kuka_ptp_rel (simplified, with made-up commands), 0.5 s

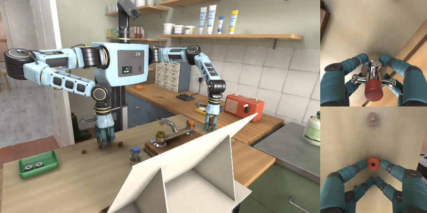R joints 101 91 -123 134 -106 74 56, 320 -326 37, 0 0 -100, -98 20 0, 21, tips 18 -19 131, 19 18 131, -19 7 132, -19 -5 131. L joints 99 18 -128 65 -65 63 149, 573 147 36, 0 0 -100, -36 93 0, 21, tips 18 19 130, 19 -18 131, -19 -18 130, -19 18 130. Torso joints 771. Base. Camera 914 -685 446, -60 72 -34, 76 65 5

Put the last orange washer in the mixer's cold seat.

R: PTP_REL {A1 1.08, A2 0.17, A3 1.61, A4 0.62, A5 1.89, A6 2.11, A7 -4.56}
R: GRIP(5.4)
R: SET_thumb({thumb_x 0.0, thumb_y 1.6, thumb_z -0.2})
R: SET_index({index_x 0.0, index_y -1.1, index_z 0.0})
L: GRIP(5.6)
L: SET_index({index_x 0.0, index_y 0.0, index_z -1.0})
